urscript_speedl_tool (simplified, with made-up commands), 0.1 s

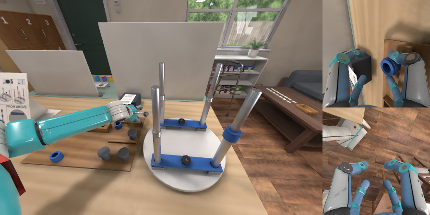R 456 -13 -112, 0 100 0, 85 0 -52, 47, tips 0 -30 123, 29 0 123, 0 30 123, -30 0 123. L -147 389 478, 9 65 76, 65 54 -53, 66, tips 0 40 123, 39 0 123, 0 -39 123, -39 0 123. Base. Head 32 36. Camera 1223, 0 59 81, 100 0 0

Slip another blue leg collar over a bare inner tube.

right: speedl(in_tool([0.000, 0.000, 0.000, 0.00, 0.00, 0.00]), a=5)
right: rq_move(161)
right: set_thumb([0.000, 0.000, 0.000])
right: set_index([0.000, 0.000, 0.000])
right: set_middle([0.000, 0.000, 0.000])
right: set_ring([0.000, 0.000, 0.000])
left: speedl(in_tool([0.000, 0.000, 0.000, 0.00, 0.00, 0.00]), a=5)
left: rq_move(122)
left: set_thumb([0.000, 0.000, 0.000])
left: set_index([0.000, 0.000, 0.000])
left: set_middle([0.000, 0.000, 0.000])
left: set_ring([0.000, 0.000, 0.000])
set_base([0.000, 0.000, 0.00])
set_head([0.00, 0.00])
